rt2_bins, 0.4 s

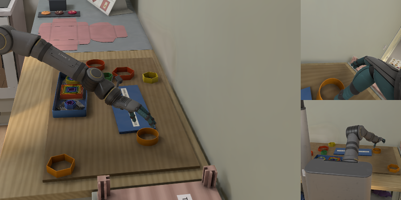R 705 -168 958, 50 -3 -87, 52 -79 32, 81, tips 13 -10 103, 17 89 104, 4 90 105. Base. Camera 523 -1226 1661, 16 85 -50, 98 -17 3

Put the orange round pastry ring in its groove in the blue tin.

0 132 127 118 157 156 166 0 128 128 128 128 128 128 128 128 128 128 128 128
